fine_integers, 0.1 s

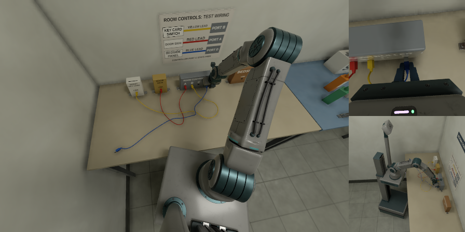R 672 61 873, 40 15 -90, 35 -94 0, 13. Base. Head 11 60. Camera -11 163 1566, 49 10 -87, 19 -98 0
67222,6118,87273,-29399,-5339,-6610,1272,0,0,0,1921,10475

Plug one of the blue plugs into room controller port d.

67806,6347,87346,-29398,-5340,-6618,610,-9,0,2,1915,10469
